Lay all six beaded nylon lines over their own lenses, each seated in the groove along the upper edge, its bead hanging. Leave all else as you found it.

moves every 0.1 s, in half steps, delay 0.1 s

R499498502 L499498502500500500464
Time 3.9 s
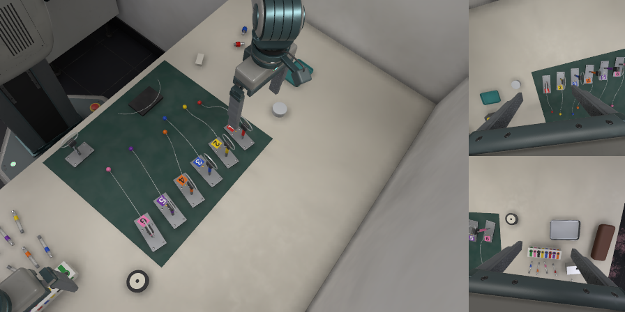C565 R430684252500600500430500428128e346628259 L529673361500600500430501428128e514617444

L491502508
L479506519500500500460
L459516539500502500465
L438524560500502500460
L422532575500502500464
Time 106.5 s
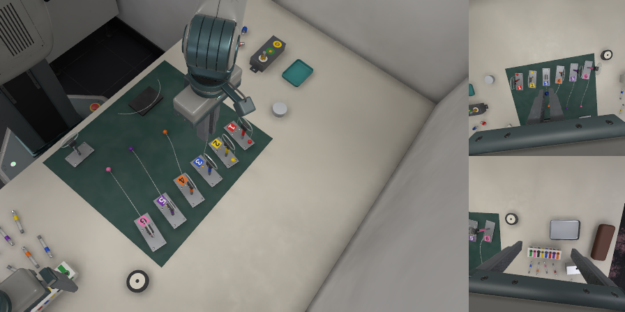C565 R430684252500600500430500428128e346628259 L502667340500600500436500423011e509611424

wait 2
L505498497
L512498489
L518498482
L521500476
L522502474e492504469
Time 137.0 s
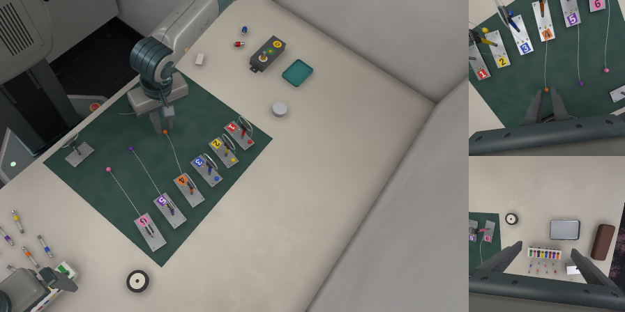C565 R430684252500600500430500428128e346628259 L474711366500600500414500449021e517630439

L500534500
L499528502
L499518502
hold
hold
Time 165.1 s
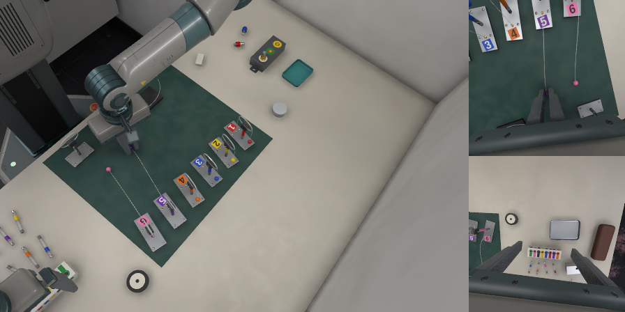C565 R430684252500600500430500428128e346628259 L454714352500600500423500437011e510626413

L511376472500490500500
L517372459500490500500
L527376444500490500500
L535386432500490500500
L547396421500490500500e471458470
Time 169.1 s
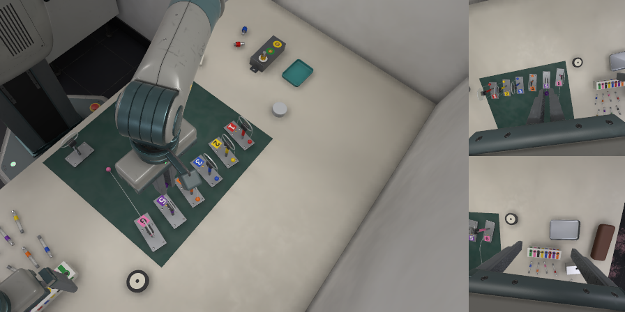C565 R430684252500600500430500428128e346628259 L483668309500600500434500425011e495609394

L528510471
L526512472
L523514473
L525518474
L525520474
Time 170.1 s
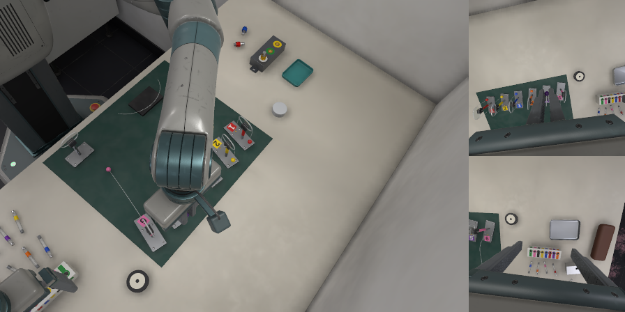C565 R430684252500600500430500428128e346628259 L494677296499600500434500425011e489618381

L513524488
L511520491498500499500
L507512495
hold
hold
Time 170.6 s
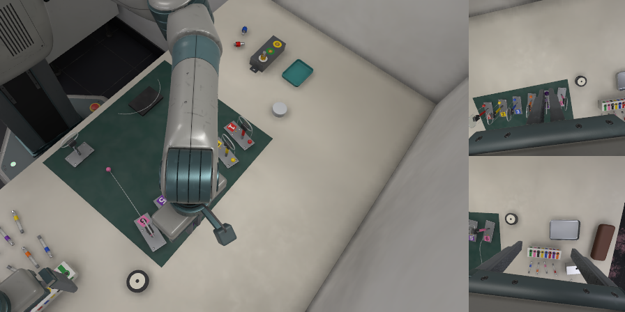C565 R430684252500600500430500428128e346628259 L496681294500600500434500425011e488621379

L500498503
hold
hold
hold
hold
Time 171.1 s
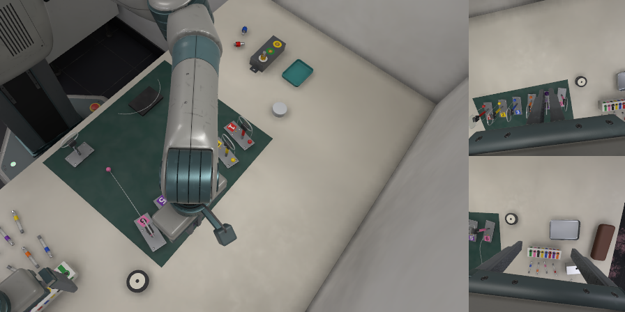C565 R430684252500600500430500428128e346628259 L496681294500600500434500425011e488621379

hold
hold
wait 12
L503506500
L505512497
L507524495
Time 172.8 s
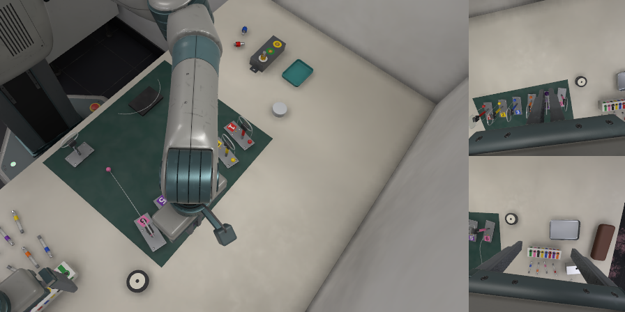C565 R430684252500600500430500428128e346628259 L497682293500600500434500425011e488622378

L508528494
L508534494
L508536494
L505540497
L504542498
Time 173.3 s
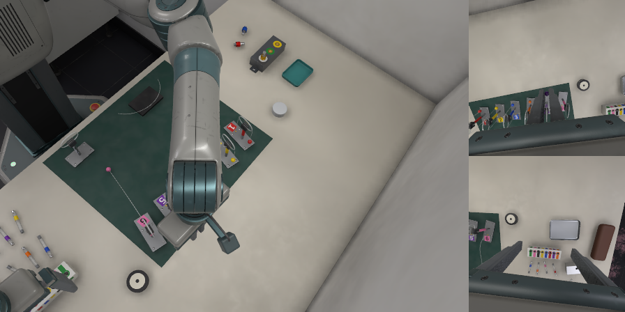C565 R430684252500600500430500428128e346628259 L498689292500600500434500425011e488626376

L502542501
L500542503
L498542506e504522498
L495540509e506518500
L491540513
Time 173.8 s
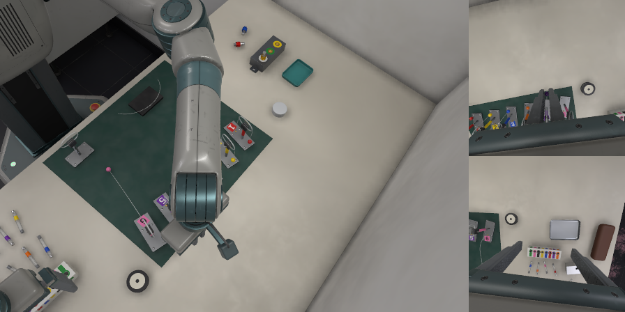C565 R430684252500600500430500428128e346628259 L498698291500600500434500425011e490631377

L488538516
L487538521
L486536522
L482532524
L481528526
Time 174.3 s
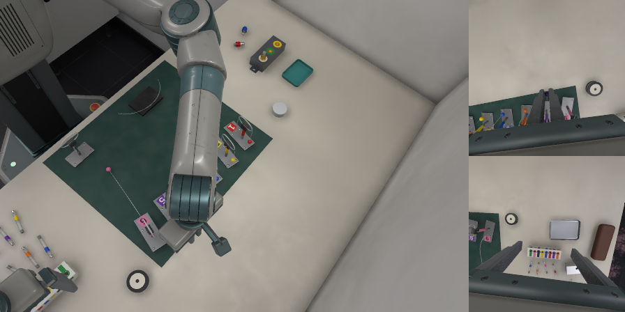C565 R430684252500600500430500428128e346628259 L496706294500600500434500425011e493633380

L479522527
L478518529
L479512527
L482506524
L488502516
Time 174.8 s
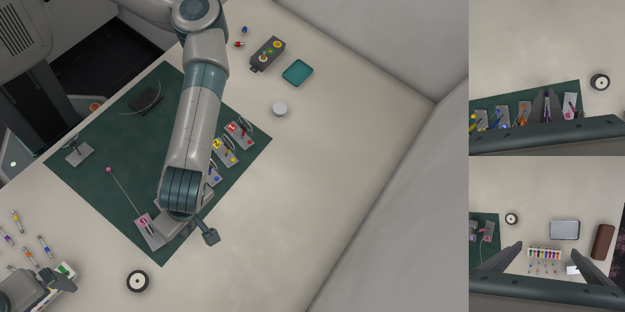C565 R430684252500600500430500428128e346628259 L492711299500600500434500425011e497635385

hold
hold
L497498503
hold
hold
L500498503500500500510
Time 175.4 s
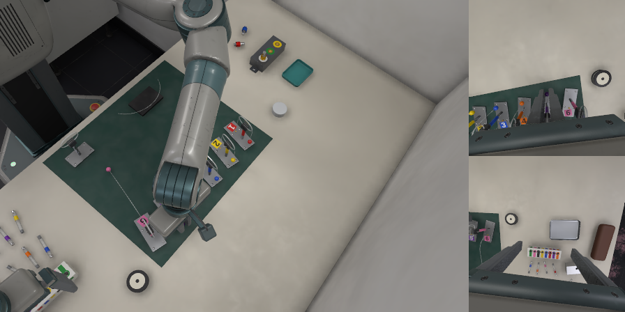C565 R430684252500600500430500428128e346628259 L490711301500600500434500425011e498634386

hold
hold
hold
L499490502
L499474502e494488495
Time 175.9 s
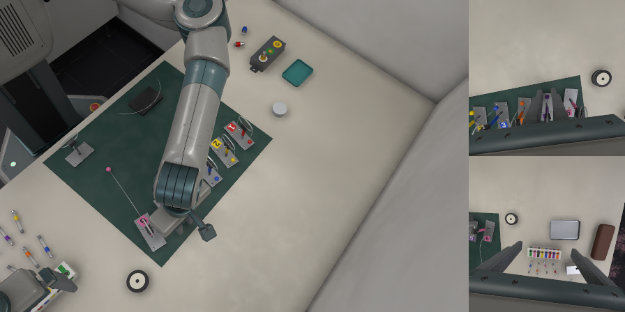C565 R430684252500600500430500428128e346628259 L491711301500600500434500425021e498635386

L499448502e491472495
L500418503e489456498
L491398511e490448505
L476388522e492442512
L452406538500502500500e499446523
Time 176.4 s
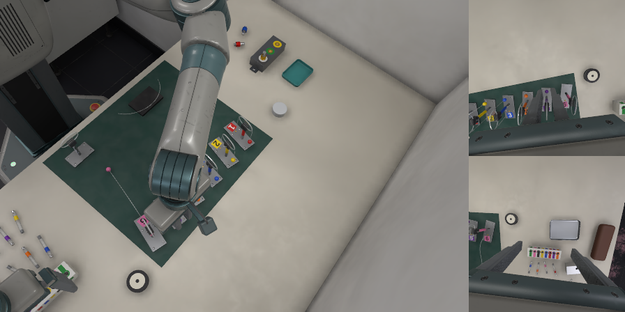C565 R430684252500600500430500428128e346628259 L490697301500600500434500425021e497627387

L426436555502504501500e505454531
L409466569502506501500
L401486578502508501500
L397498580502508501500
L397504580502508501500e509482526
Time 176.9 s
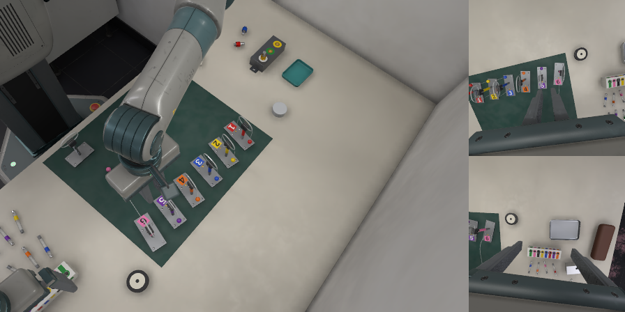C565 R430684252500600500430500428128e346628259 L471687315501600500430500428021e499616396

L395512579502508501500
L397522580502508501500
L399536577502510501500
L406554572502510501500
L419572560500508503500e502526486
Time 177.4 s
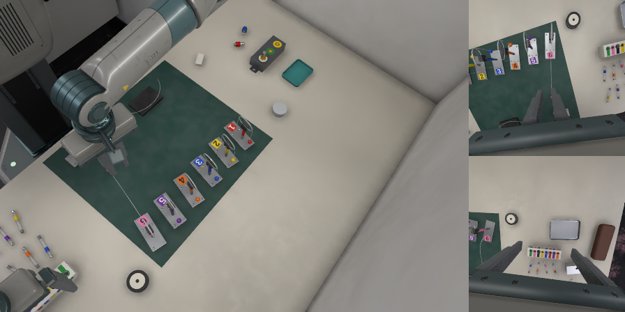C565 R430684252500600500430500428128e346628259 L452691330501600500426501432021e500614399

L438588547500508503500e503540479
L459588533e502548476
L477574520502504501500e506546481
L489550509e505532488
hold
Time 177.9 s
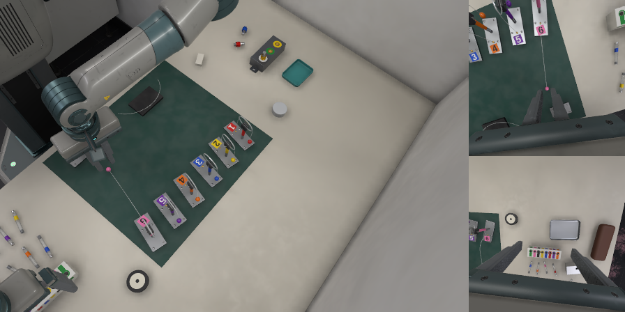C565 R430684252500600500430500428128e346628259 L441708337501600500423500436021e500620395

L497508503
hold
hold
hold
L502512501
L502526501
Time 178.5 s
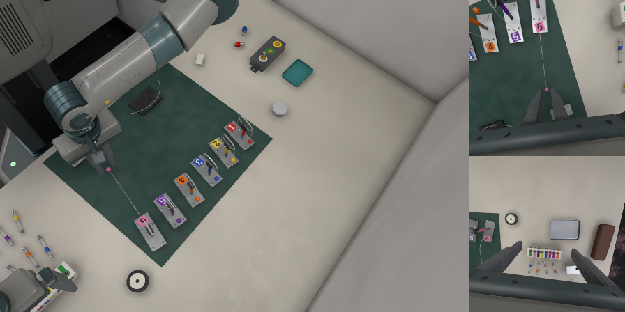C565 R430684252500600500430500428128e346628259 L441710337500600500423500436021e500622394

L502536501
L502534501
L500526503
L500516503
L500508503
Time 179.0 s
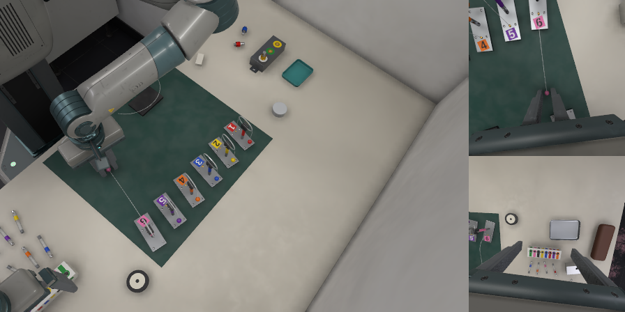C565 R430684252500600500430500428128e346628259 L441717337500600500423500436021e501627393

hold
hold
L499498502500500500489
hold
hold
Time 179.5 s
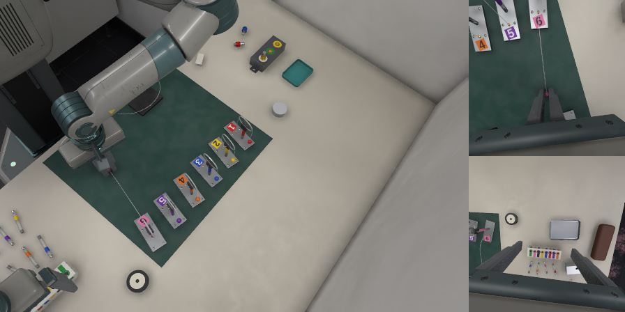C565 R430684252500600500430500428128e346628259 L441718337500600500423500436011e501627393

hold
L500496503
L500480503
L502458501
L507424495499498502500
L512396489e493444520
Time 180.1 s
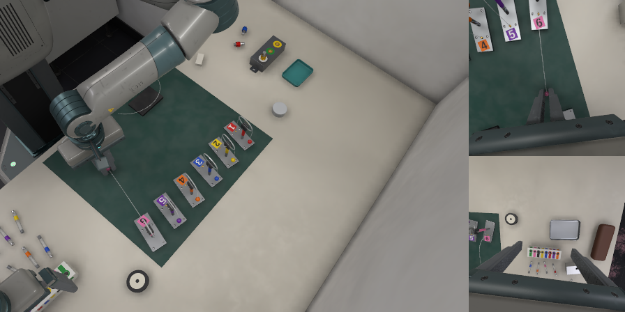C565 R430684252500600500430500428128e346628259 L441715337500600500423500436011e501626393

L521376479500496500500e489432522
L529372469500494500500
L539376455500494500500
L547384443500494500500
L557396430
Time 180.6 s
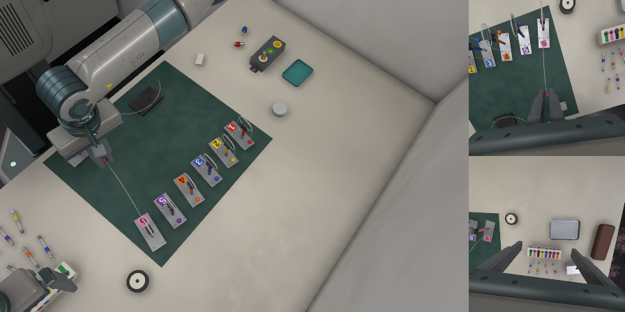C565 R430684252500600500430500428128e346628259 L447688330500600500426500433011e498611398

L562406422500496500500
L567420413498494499500e466480463
L565434409498494499500
L560452417
L550466432
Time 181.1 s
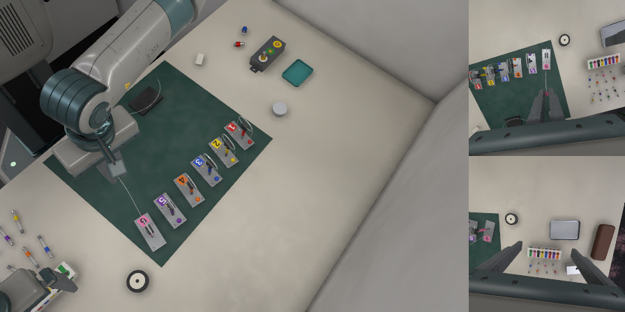C565 R430684252500600500430500428128e346628259 L460671312499600501428500430011e491607390

L536482452
L525490468
L516496482
L510498488
hold
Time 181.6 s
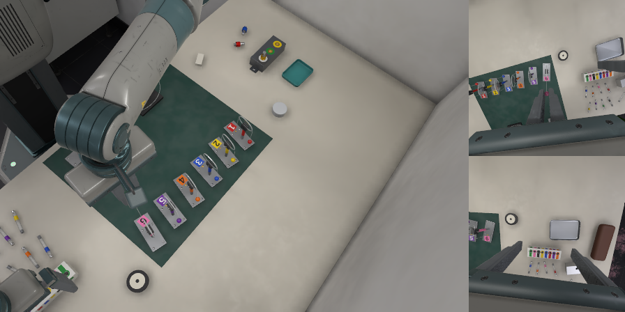C565 R430684252500600500430500428128e346628259 L467667303500600500428500430011e488608385

L503498500
hold
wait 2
L499498502
L500498500
L501498498
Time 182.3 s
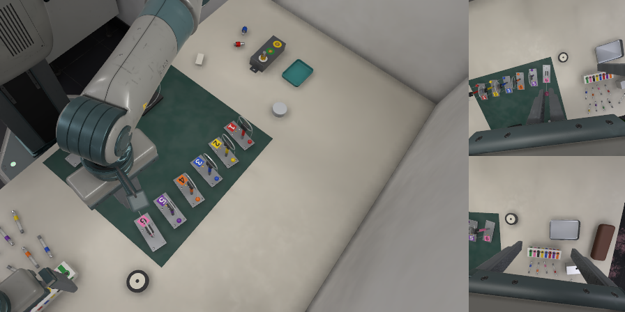C565 R430684252500600500430500428128e346628259 L468667302500600500429500430011e488609385

L503498497
L504498495
L504498495
L507498495
L507498495
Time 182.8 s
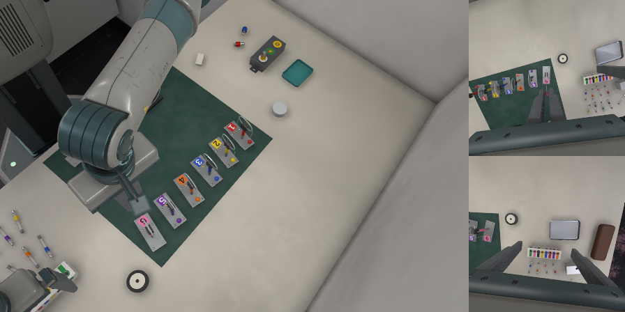C565 R430684252500600500430500428128e346628259 L468667301500600500428500430011e487609384

L508498494
L507498492
L505498494
hold
hold
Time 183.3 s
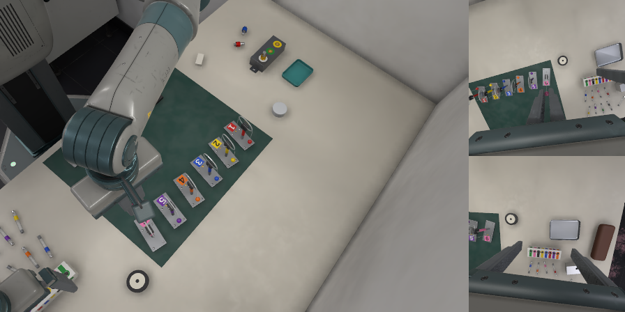C565 R430684252500600500430500428128e346628259 L470668299500600500428500430011e486610382

hold
L505496497
L509498489
L516498482
L520500477e481508476
L522502474
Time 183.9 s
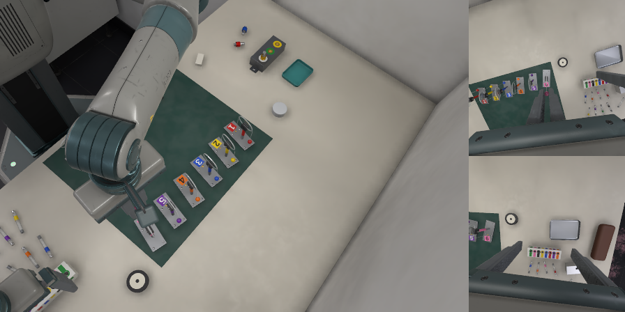C565 R430684252500600500430500428128e346628259 L471667297500600500429500430011e485610381

L522506471
L523508470498500499500
L527518463
L525516468
L522518474
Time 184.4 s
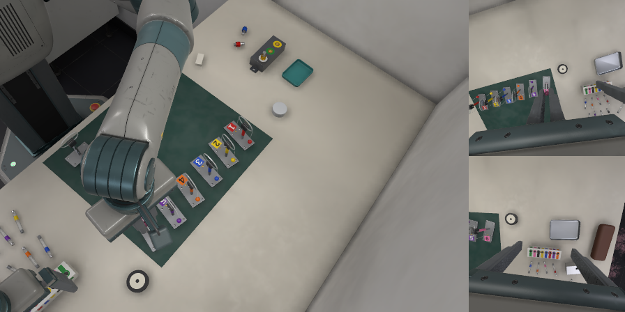C565 R430684252500600500430500428128e345628259 L477670289500600500428500430011e479614373

L522520477497500497500
L521524476
L521526476495500496500
L518526476
L515528479495500496500
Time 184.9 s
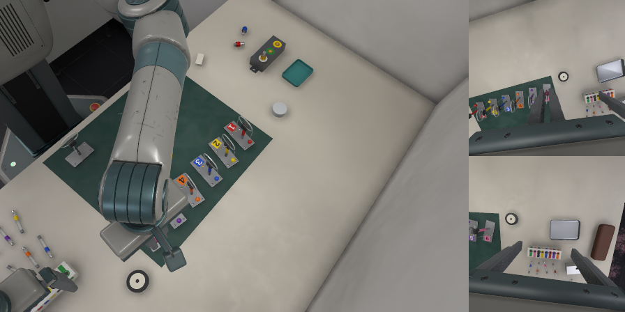C565 R430684252500600500430500428128e346628259 L481674284501600499428500430011e477618369

L514528480495500496500
L512524486
L511520491496500499500
L507512495
hold
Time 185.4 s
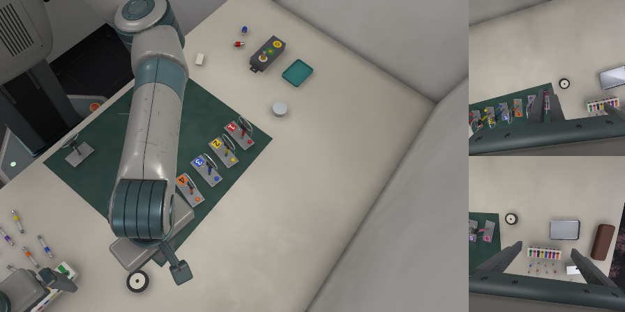C565 R430684252500600500430500428128e346628259 L484681279502600497428499430011e476623366

L500500503498500499500
L497498503
hold
hold
hold
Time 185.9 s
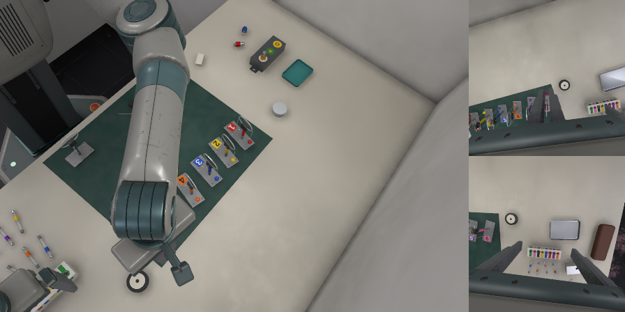C565 R430684252500600500430500428128e346628259 L484681279503600496428499430011e476623367

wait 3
L503506500
L505514497
L505522494
L504526495498500499500e492516488
L505528497e495516490
L504530498
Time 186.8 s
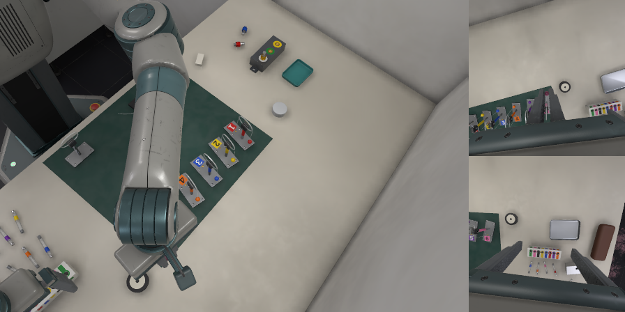C565 R430684252500600500430500428128e346628259 L485684278503600496428499430011e475625365

L504530498
L503532500
L502532501
L500532503
L499532504
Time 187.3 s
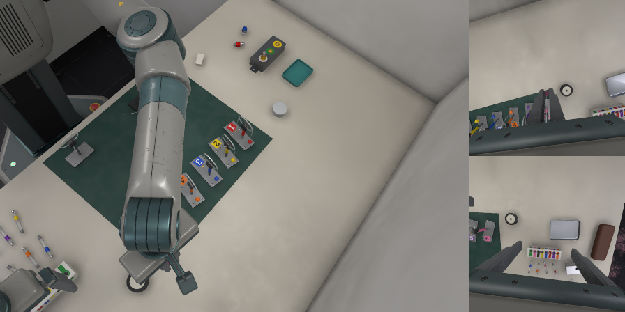C565 R430684252500600500430500428128e346628259 L486692277503600496428499430011e476629365

L498532506502500501500
L496532507
L495532509503500503500
L494530510
L494526513
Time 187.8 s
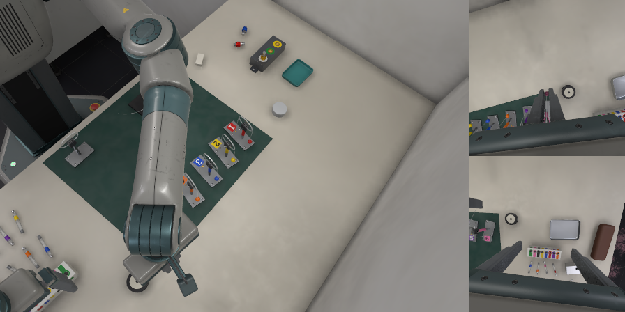C565 R430684252500600500430500428128e346628259 L485699277502600497428500430011e477633365

L497514510502500501500
L498506509
L499500504
hold
hold
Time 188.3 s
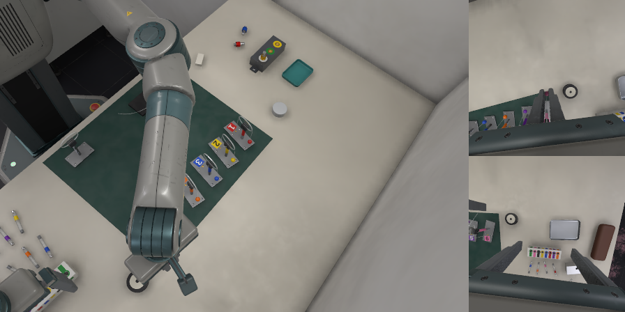C565 R430684252500600500430500428128e346628259 L485702278501600498428500430011e478634365

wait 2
L498504506
L496512507
L495518512e505506504
L494520513
L491518516
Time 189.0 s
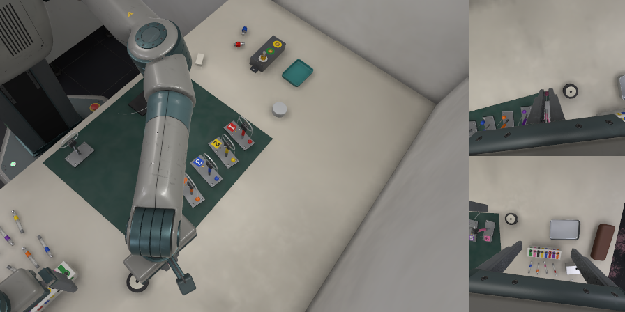C565 R430684252500600500430500428128e346628259 L484704279501600498428500430011e479635366

L489518519
L487518521
L486516522
L486514522
L485512524
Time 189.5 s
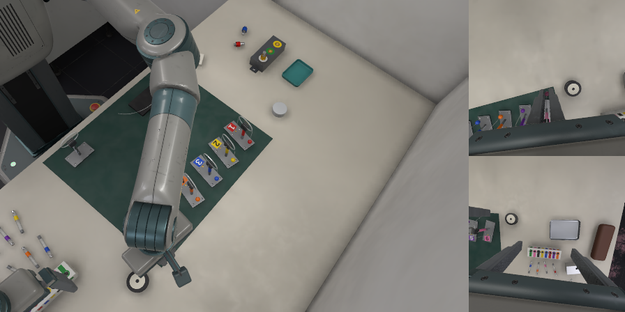C565 R430684252500600500430500428128e346628259 L482708282502600498428500430011e483635369

L485508524
L486504522
L490500515
hold
hold
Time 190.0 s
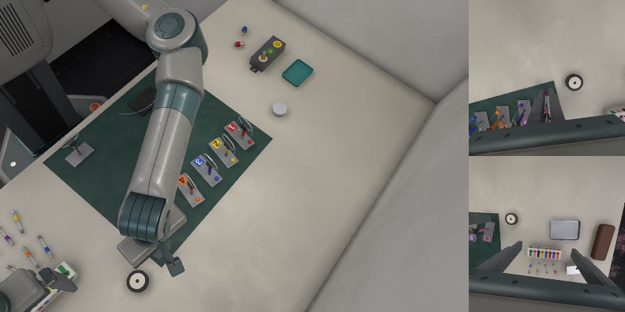C565 R430684252500600500430500428128e346628259 L479710286502600498428500430011e486635373

hold
hold
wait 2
L500498503500500500510
hold
hold
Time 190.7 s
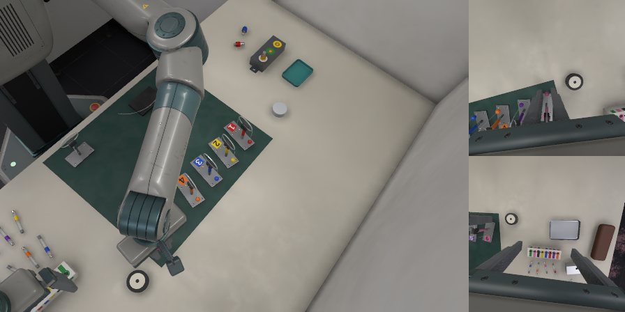C565 R430684252500600500430500428128e346628259 L479710286501600498428500430021e486635373

hold
L499494504
L499478504
L500456503
L499422502e487460500
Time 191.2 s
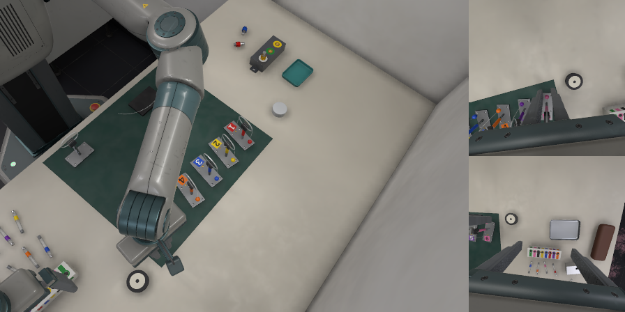C565 R430684252500600500430500428128e346628259 L479709287501600498428500430021e486634373

L499394504500500500536e483444501
L498374514
L498368527
L498374548
L498386564e518434553
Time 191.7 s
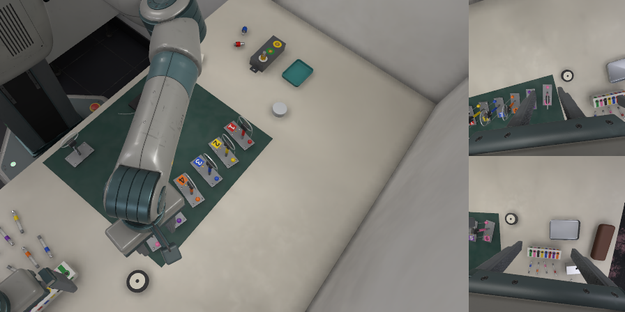C565 R430684252500600500430500428128e346628259 L479686289502600498428500430057e485622375

L496412566
L499438557
L498468536
L498486517
hold
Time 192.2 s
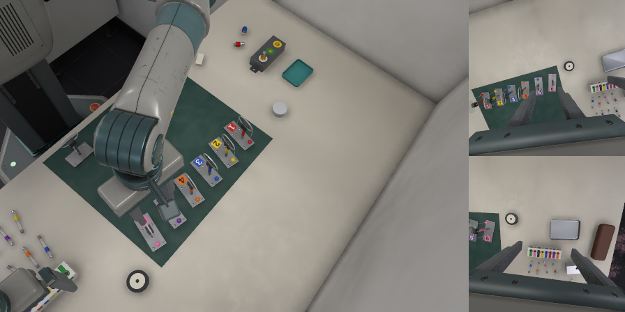C565 R430684252500600500430500428128e346628259 L479671300502600498428500430057e489611385

hold
hold
hold
hold
hold
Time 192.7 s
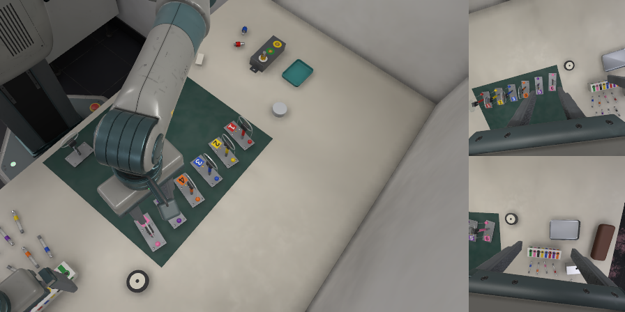C565 R430684252500600500430500428128e346628259 L478671300501600498428500430057e489611385

hold
hold
hold
